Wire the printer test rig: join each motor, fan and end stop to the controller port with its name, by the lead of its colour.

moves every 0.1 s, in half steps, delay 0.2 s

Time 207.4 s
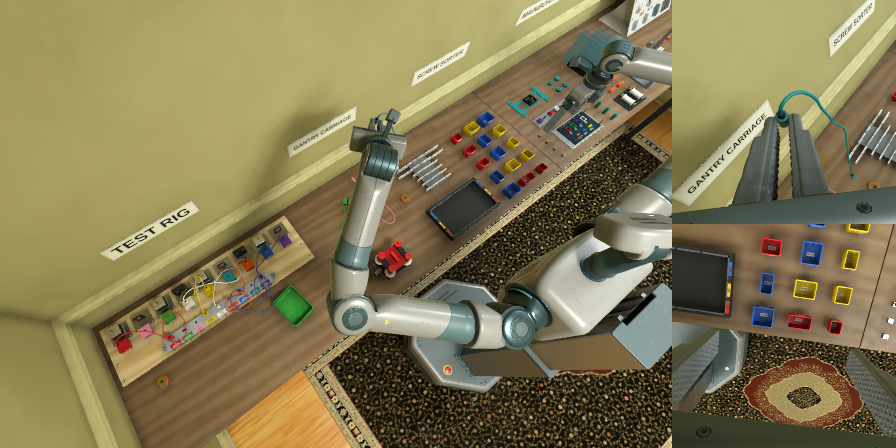C566 R694739456500600500581500559128e767669412 L523684409507552585599509486011e504700284

hold
hold
hold
L502502498
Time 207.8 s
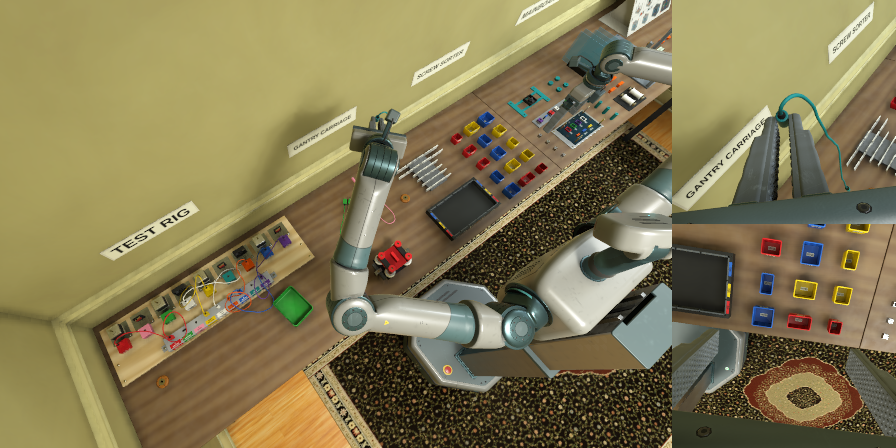C566 R694739456500600500581500559128e767669412 L523683409508552585599509486011e504700284

hold
hold
hold
L502500496
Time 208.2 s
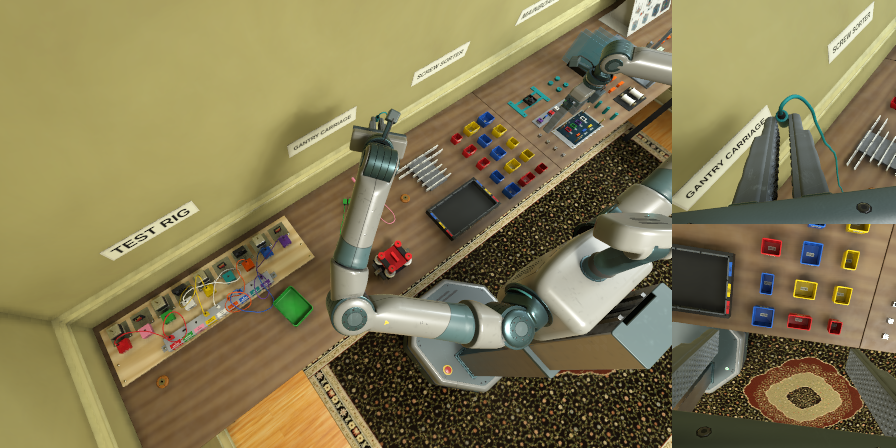C566 R694739456500600500581500559128e767669412 L523684409508552585599509486011e504700284

hold
hold
hold
hold
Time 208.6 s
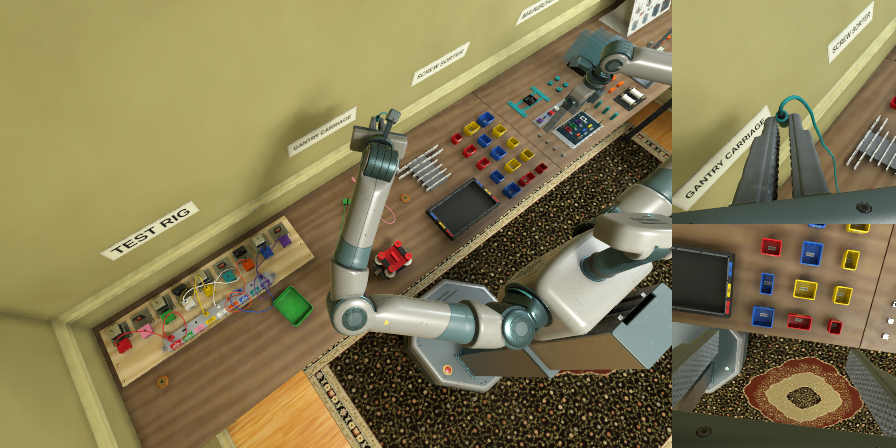C566 R694739456500600500581500559128e767669412 L524684409508552585599509486011e504700284

hold
hold
hold
hold
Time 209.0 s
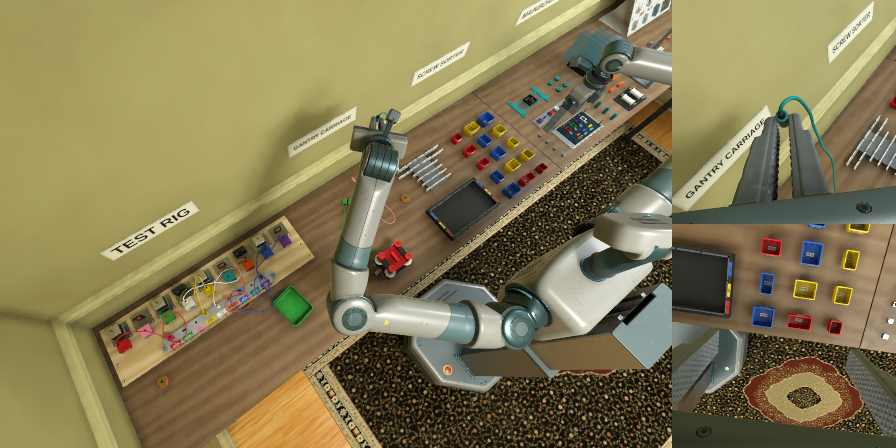C566 R694739456500600500581500559128e767669412 L524684409508552585599509486011e504700284

hold
hold
hold
hold
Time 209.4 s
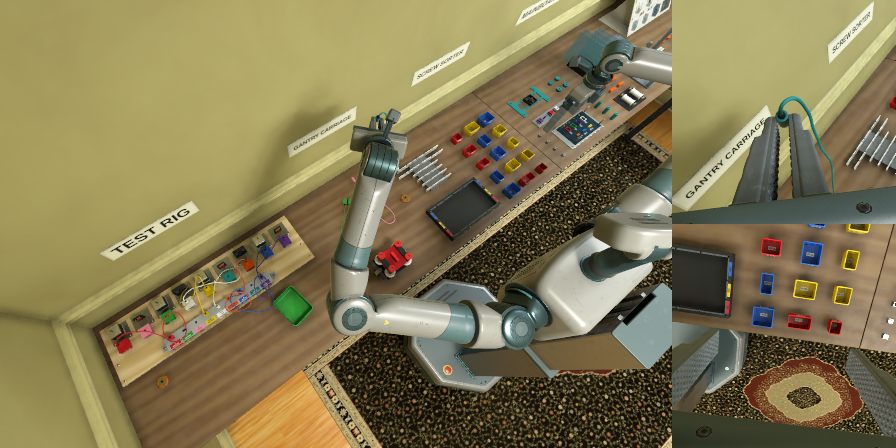C566 R694739456500600500581500559128e767669412 L524684409508552585599509486011e504700284

hold
hold
hold
hold
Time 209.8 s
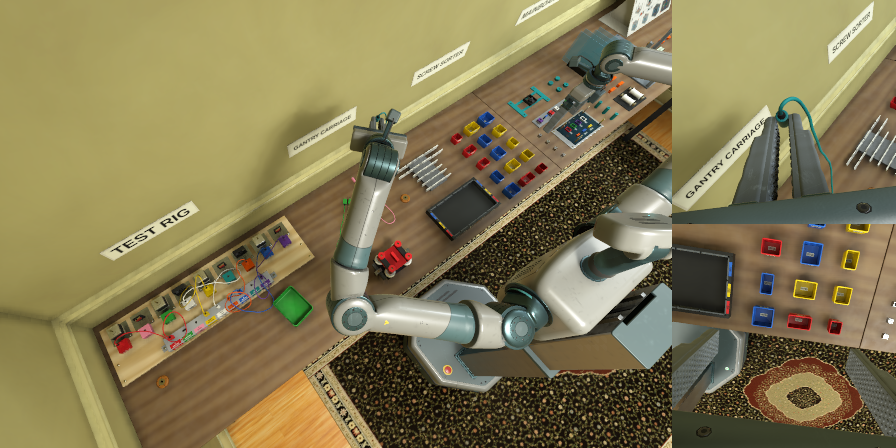C566 R694739456500600500581500559128e767669412 L524684409508552585599509486011e504700284

hold
hold
hold
hold
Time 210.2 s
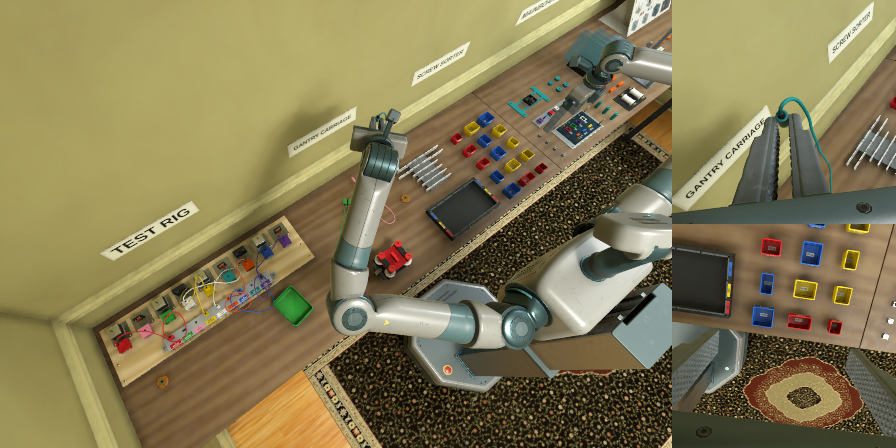C566 R694739456500600500581500559128e767669412 L524684409508552585599509486011e504700284

hold
hold
hold
hold
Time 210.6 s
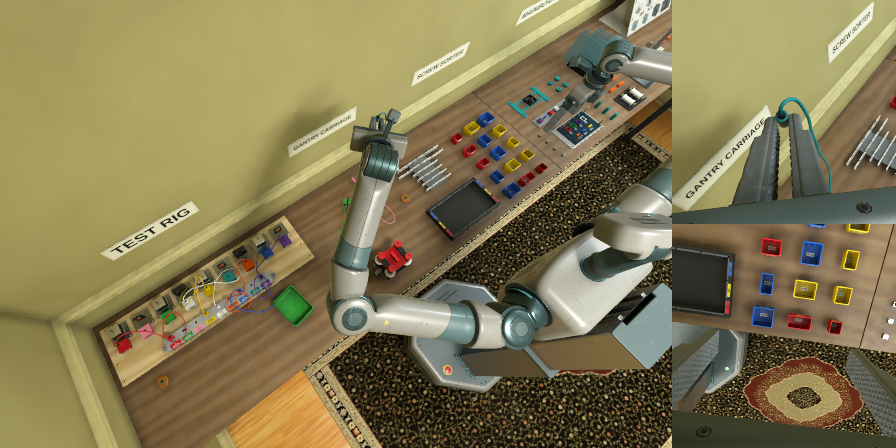C566 R694739456500600500581500559128e767669412 L524684409508552585599509486011e504700284

hold
hold
hold
hold
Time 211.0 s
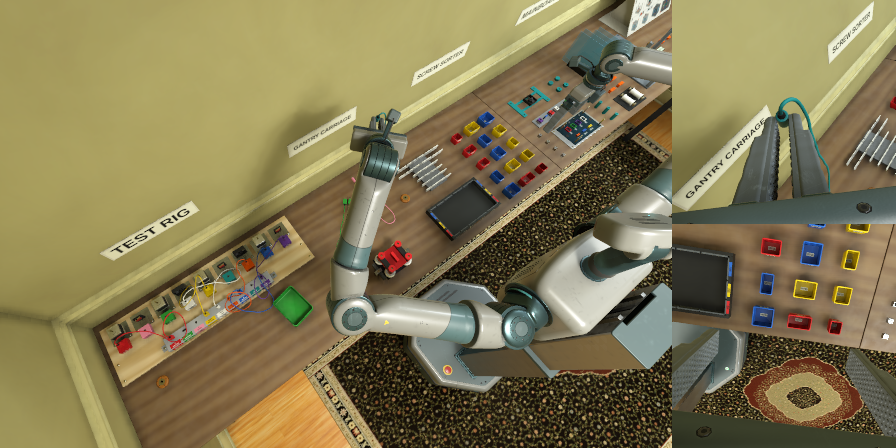C566 R694739456500600500581500559128e767669412 L524684409508552585599509486011e504700284

hold
hold
hold
hold
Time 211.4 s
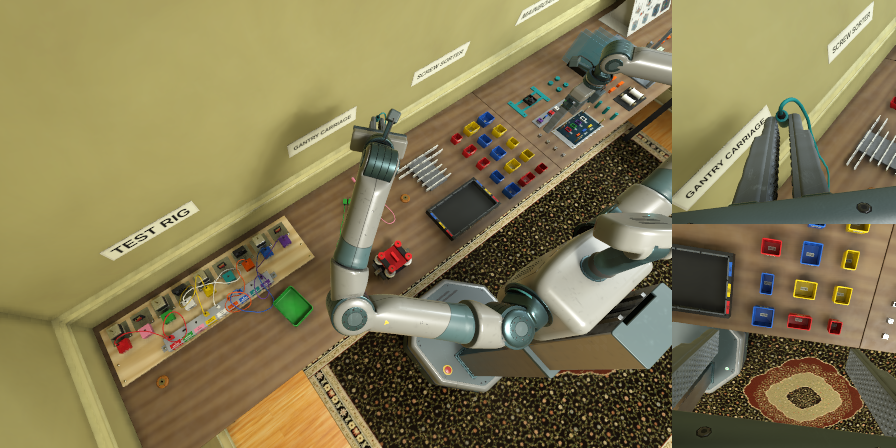C566 R694739456500600500581500559128e767669412 L524684409508552585599509486011e504700284

hold
hold
hold
hold
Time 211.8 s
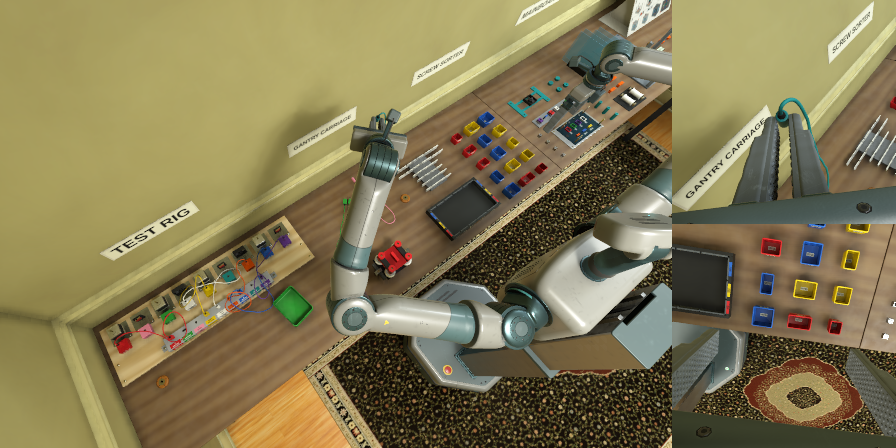C566 R694739456500600500581500559128e767669412 L524684409508552585599509486011e504700284

hold
hold
hold
hold
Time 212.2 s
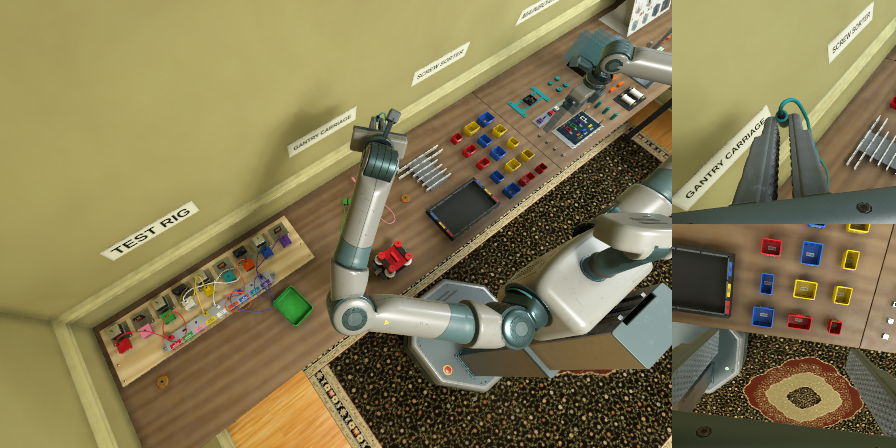C566 R694739456500600500581500559128e767669412 L524684409508552585599509486011e504700284

hold
hold
L491502483500498500500
L479502464498494500500
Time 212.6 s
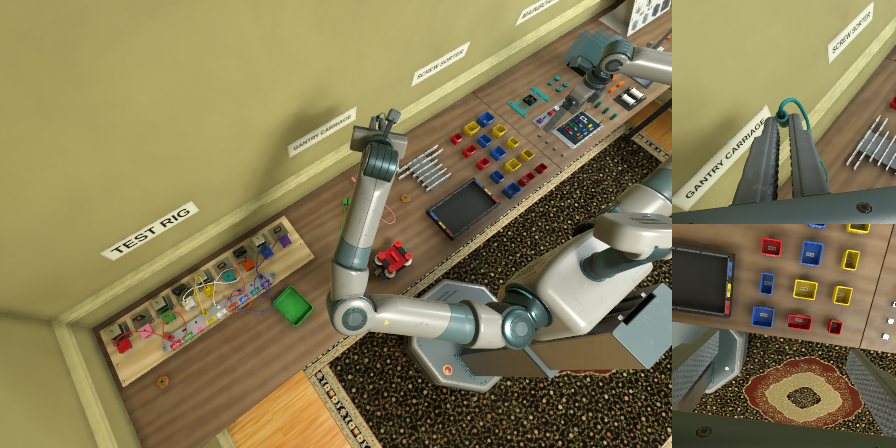C566 R694739456500600500581500559128e767669412 L524684409508552585599509486011e504700284

L457500434496490498500
L439500409496488498500e500504432
L427500392494484498500
L419500383494482500500
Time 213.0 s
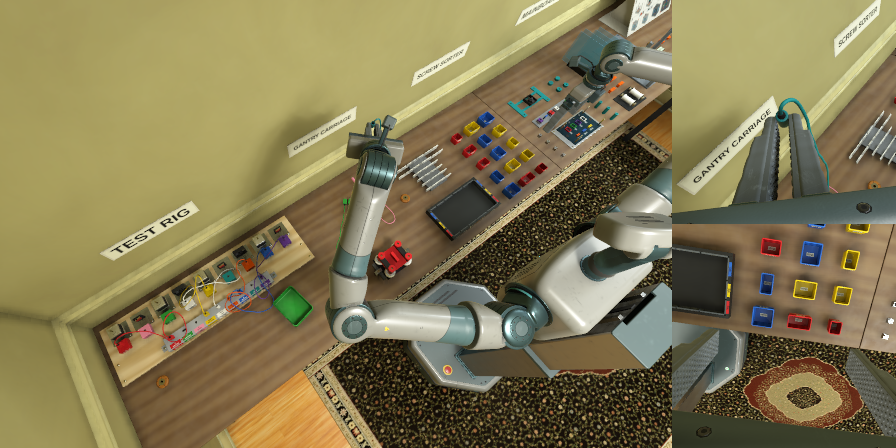C566 R694739456500600500581500559128e767669412 L517684400504553585599508490011e504701276

L420500381494482500500
L418500381494482500500
L418502381494482498500e510514423
L418500379494482498500
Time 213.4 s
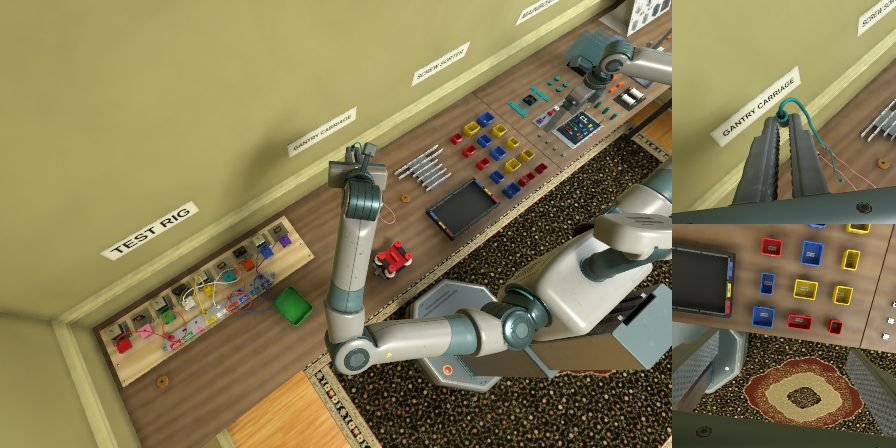C566 R694739456500600500581500559128e767669412 L503683379495556583600507501011e505705261

L418500379496480498500
L420500379496480500500
L420502381496480500500
L420502381498480500500
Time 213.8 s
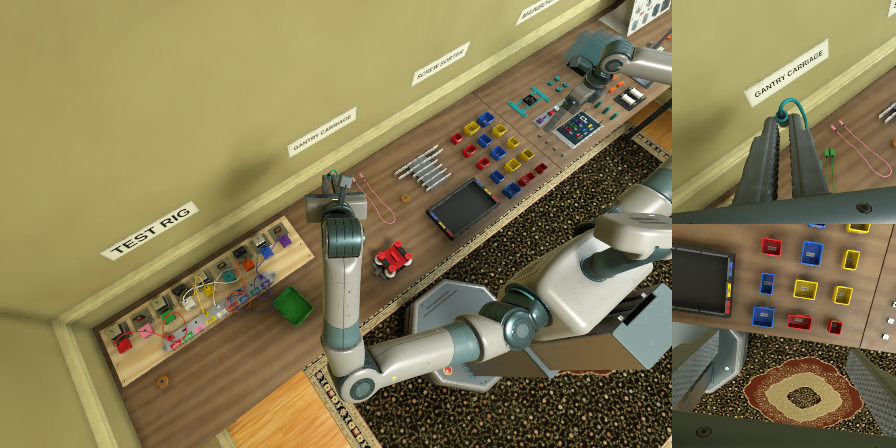C566 R694739456500600500581500559128e767669412 L487683357486558580599506512011e507708247

L420502381498480500500
L418500379498480500500
L420500381498480500500
L420500381500480500500
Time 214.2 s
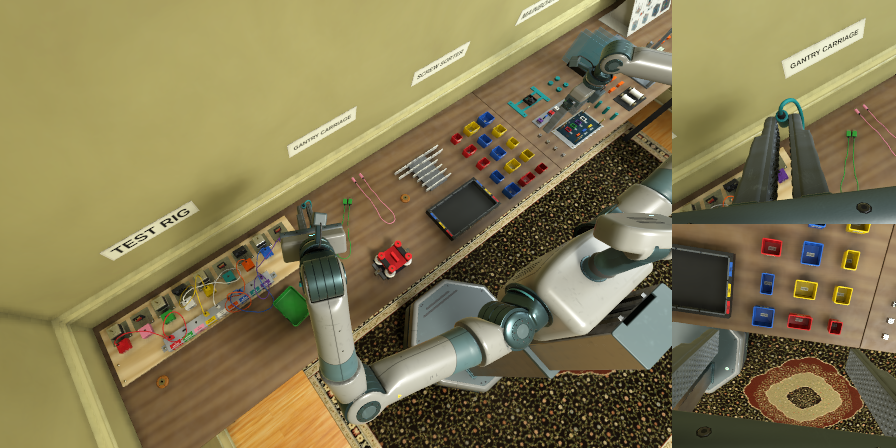C566 R694739456500600500581500559128e767669412 L472683336477559578597506524011e510712237

L420500381500480502500
L420500381500480502500e517506467
L420500381500480502500
L420502381502480500500
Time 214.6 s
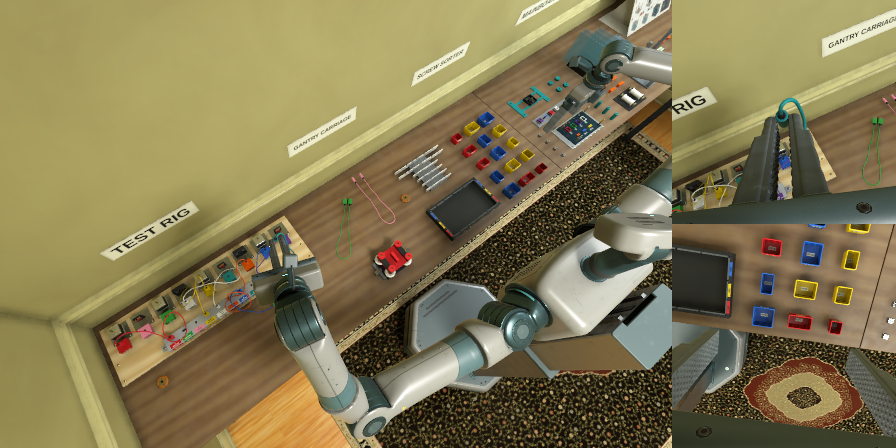C566 R694739456500600500581500559128e767669412 L457683315468559574593506535011e513715231

L420506381504480498500
L420516381504478494500
L420544381511474483500
L420576381517470469500
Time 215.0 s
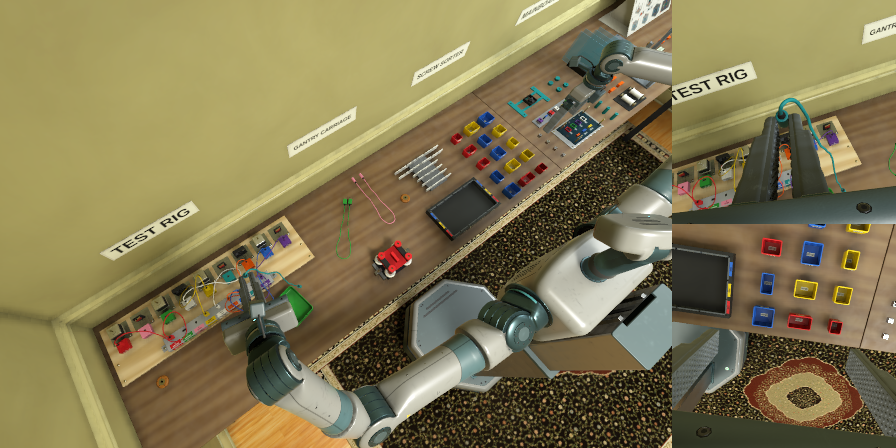C566 R694739456500600500581500559128e767669412 L442684293461558571589504546011e514716227

L419610383524466456500
L423632389526466448500
L437644411528476448500
L455642442524490456500
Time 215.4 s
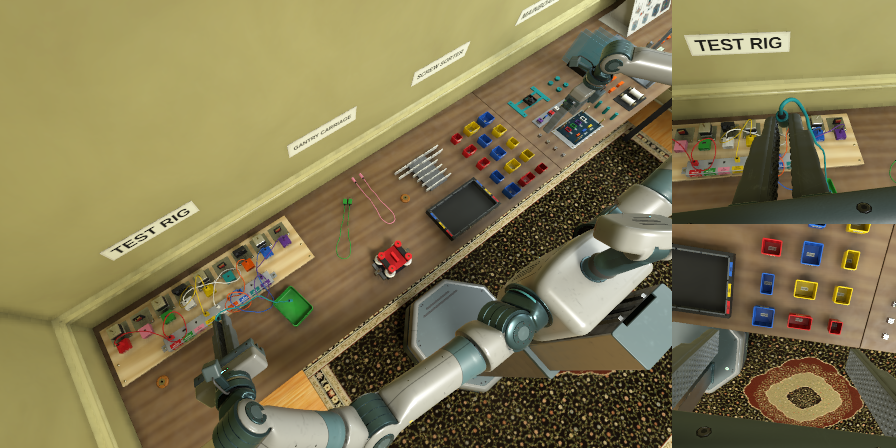C566 R694739456500600500581500559128e767669412 L429698275461558571578481559011e516719224

L475624492510504475500
L489602541493512493500
L491576588469514513500
L490556616452512526500
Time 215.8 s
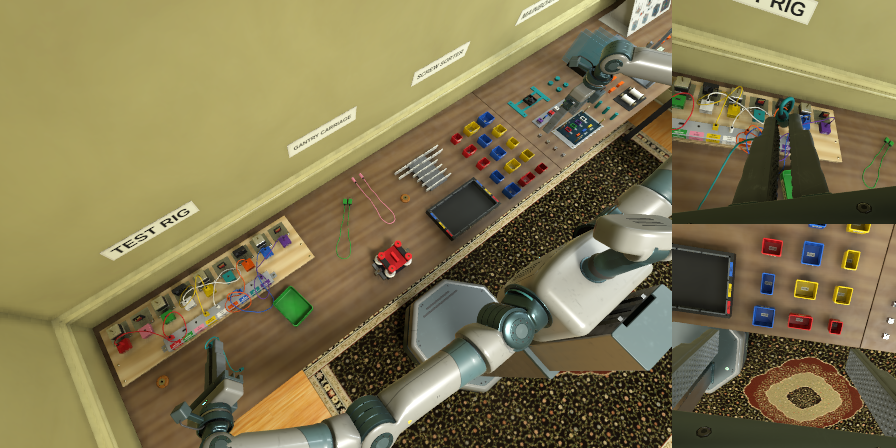C566 R694738456500600500581500559128e767669412 L421725268472558576569457558011e516723223

L487544633449512530500
L489544638458514529500e478490544
L489548638472516526500e476490544
L491552636482518523500
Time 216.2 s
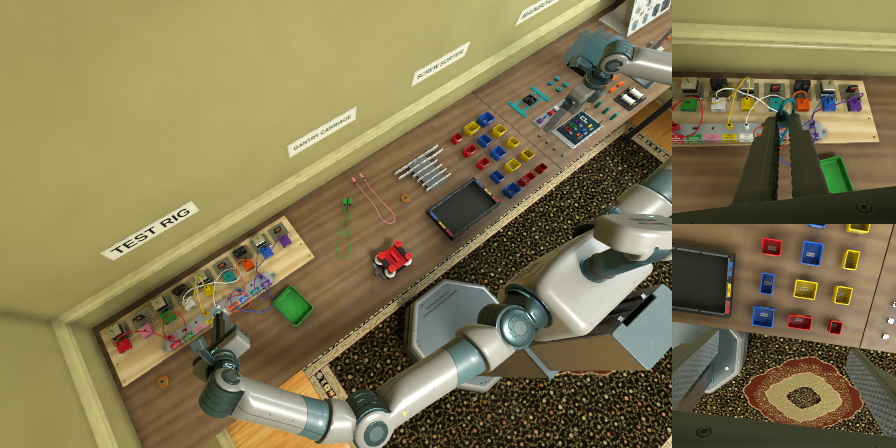C566 R694739456500600500581500559128e767669412 L418734291467573559578486561011e513723228

L493562628490518519500
L496574616495516516500
L497596590495510510500
L497616562496504502500
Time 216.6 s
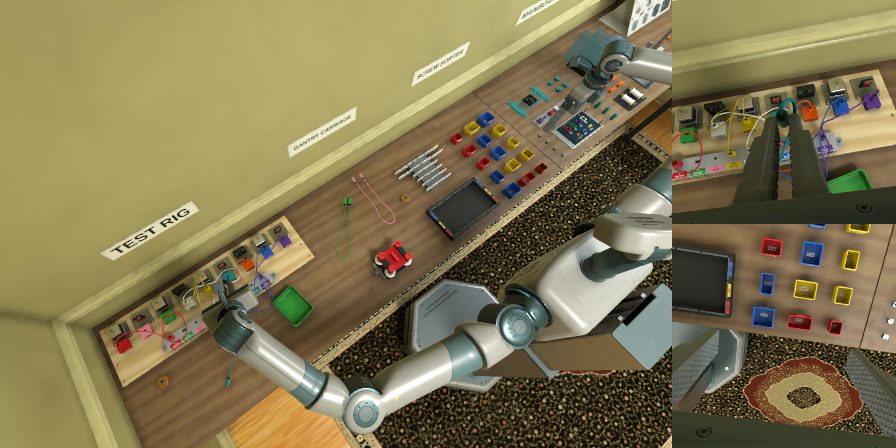C566 R694739456500600500581500559128e767669412 L416745314464574556585502553011e510723235

L497634536496498496500
L498644522495494494500
L499650514495492494500
Re496496500 L499650514495492494500e490522525
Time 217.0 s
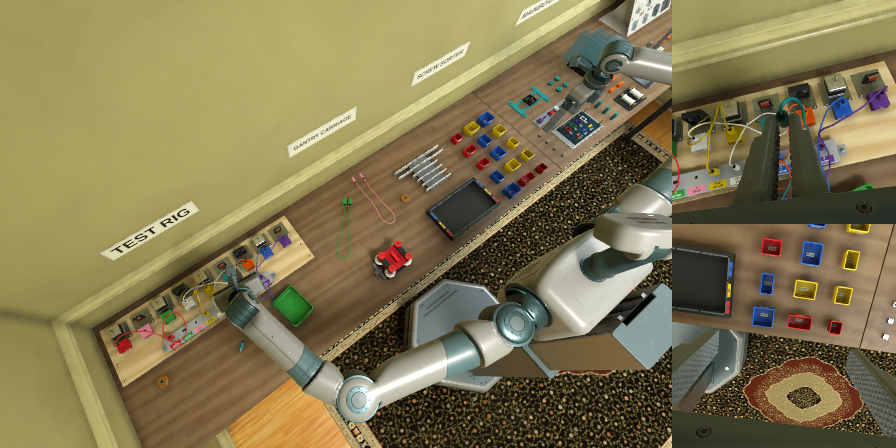C566 R694739456500600500581500559128e767669412 L415768323465577554585503552011e508728238

L499650514495492494500
L499646514495492494500
L499640510495492494500
L499628508494494496500
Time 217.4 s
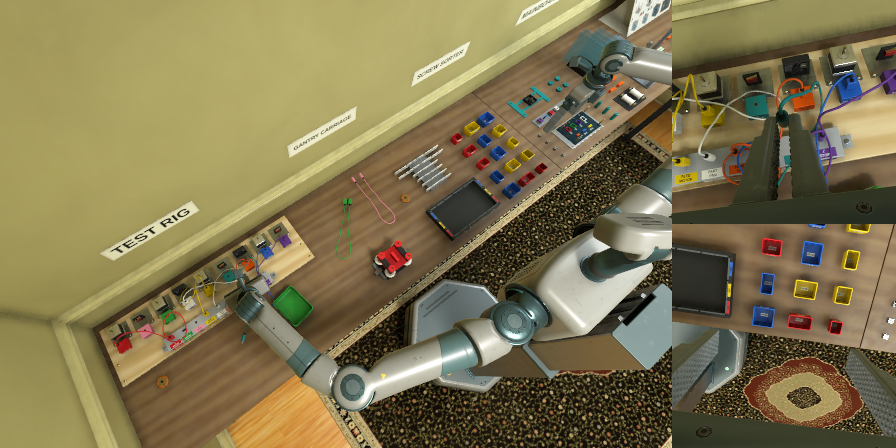C566 R694739456500600500581500559128e767669412 L414795326466580549583501556011e506732243

L500608504496496498500
L502586502
L502562498
L502542498
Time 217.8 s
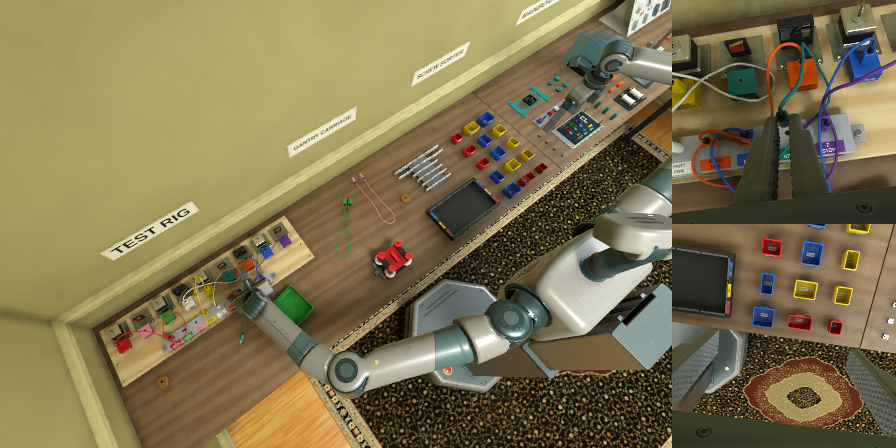C566 R694739456500600500581500559128e767669412 L414816327466582547581500559011e505739249

L502522498
hold
hold
hold
